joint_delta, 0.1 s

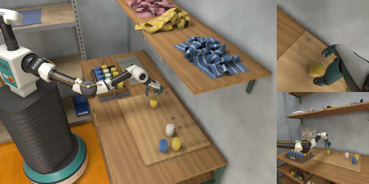R joints 29 69 60 52 -66 11, 417 -766 115, 0 0 -100, 78 -62 0, 76, tips 15 1 124, 24 92 126, 6 92 125, -10 40 66, -21 39 59. Torso joints 319. Base. Camera -614 -1285 1116, 64 40 -65, 53 -85 0

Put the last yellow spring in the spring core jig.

R530492463491501463501t500500500i500500500m500500500r500500500l500501499 B500500500
